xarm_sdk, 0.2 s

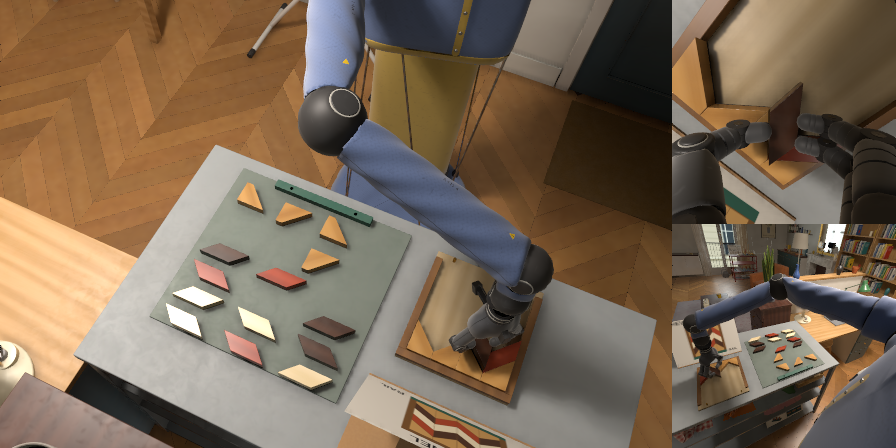R 793 207 51, 1 0 -100, -51 86 -1, 28, tips 0 -26 159, 15 24 160, -15 25 160. Camera 1303 -52 1411, -48 -7 -88, -18 98 2
arm.set_servo_cartesian([792.9, 206.6, 50.8, -179.6, 0.3, -149.5])
arm.set_gripper_position(158)
arm.move_thumb(0.0, -26.3, 158.7)
arm.move_index(15.2, 24.4, 160.2)
arm.move_middle(-15.2, 24.5, 160.2)

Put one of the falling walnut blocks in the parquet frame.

arm.set_servo_cartesian([796.3, 207.9, 42.2, -179.5, 0.3, -149.5])
arm.set_gripper_position(76)
arm.move_thumb(0.0, -20.9, 156.1)
arm.move_index(15.2, 19.5, 158.1)
arm.move_middle(-15.2, 20.1, 158.5)
